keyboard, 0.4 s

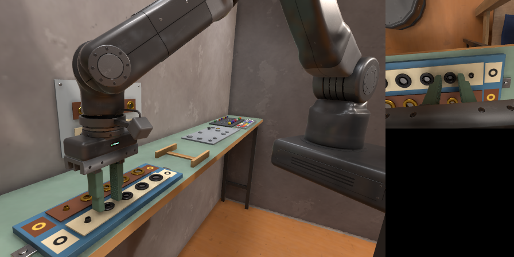R -143 207 325, 0 100 1, -46 1 -89, 28. Base. Camera 244, 1 22 98, 100 -5 0

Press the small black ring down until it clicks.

> f1 x13
